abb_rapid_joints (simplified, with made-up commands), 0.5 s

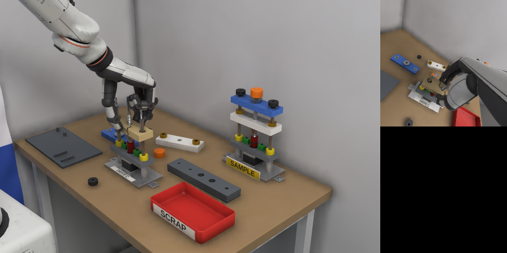R joints -15 1 133 -55 19 62, 549 100 153, -1 0 -100, 99 -12 0, 41, tips 22 36 176, 33 98 177, 9 98 177, -14 57 93, -30 56 84. Torso joints 531. Base. Camera -166 -754 651, 67 61 -42, 66 -75 -1
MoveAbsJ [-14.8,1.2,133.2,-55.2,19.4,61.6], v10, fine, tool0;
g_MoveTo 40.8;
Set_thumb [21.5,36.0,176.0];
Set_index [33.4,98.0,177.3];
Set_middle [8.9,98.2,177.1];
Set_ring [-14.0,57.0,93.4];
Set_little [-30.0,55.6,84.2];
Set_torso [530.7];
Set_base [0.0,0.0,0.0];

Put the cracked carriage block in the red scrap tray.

MoveAbsJ [-14.8,1.1,133.2,-54.9,19.4,61.1], v10, fine, tool0;
g_MoveTo 22.5;
Set_thumb [26.6,86.5,156.4];
Set_index [30.8,71.2,169.4];
Set_middle [7.8,72.4,167.8];
Set_ring [-13.8,56.9,85.3];
Set_little [-28.8,56.9,77.3];
Set_base [-0.1,0.0,0.0];
